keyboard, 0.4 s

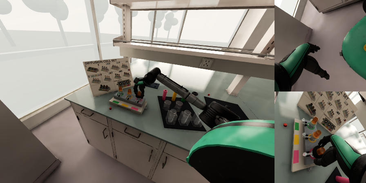R 33 380 549, 1 100 0, -55 1 84, 55, tips 15 11 124, 24 81 125, 6 82 126, -10 42 57, -22 41 52. L -311 923 -183, -7 98 -20, 47 -14 -87, 96, tips 15 12 123, 21 -106 124, 4 -106 125, -13 -107 122, -28 -104 102. Base. Head -32 28. Camera 1342, 3 54 84, 100 -5 0

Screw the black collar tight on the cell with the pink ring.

R> r1 s1 q45 x1 ring 0 -3 5 little 1 -1 4
